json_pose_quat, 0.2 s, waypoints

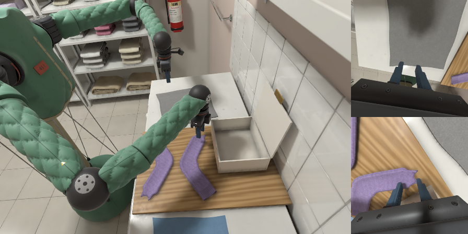R 822 -226 43, -3 -5 -100, 44 89 -5, 37. L 692 85 157, 0 0 -100, -2 -100 0, 32. Camera 767 -846 750, -5 72 -69, 99 -4 -12
{"right": {"position": [0.822, -0.226, 0.043], "rotation": [0.007, -0.228, -0.973, 0.027], "gripper": 0.037}, "left": {"position": [0.692, 0.085, 0.157], "rotation": [0.001, -1.000, 0.009, -0.001], "gripper": 0.032}}

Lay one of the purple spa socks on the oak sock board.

{"right": {"position": [0.821, -0.222, 0.038], "rotation": [0.007, -0.229, -0.973, 0.027]}}
